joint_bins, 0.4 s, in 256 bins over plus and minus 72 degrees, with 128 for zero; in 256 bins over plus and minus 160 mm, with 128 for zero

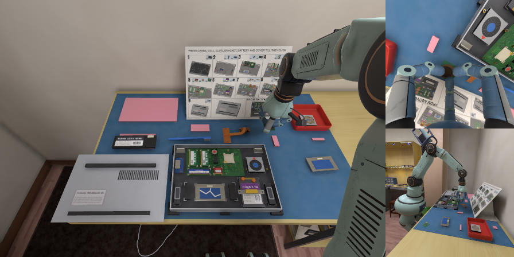R joints 8 22 98 2 49 -99, 486 -68 104, 2 0 -100, -1 100 -1, 17, tips 0 -19 132, 13 7 133, -13 7 132. Torso joints 230. Base. Head 0 52. Camera 50 210 648, 62 0 -79, 0 -100 0

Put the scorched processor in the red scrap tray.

143 145 97 131 140 112 4 128 128 128 128 128 127 128 128 128 128 128 128 128 128 128
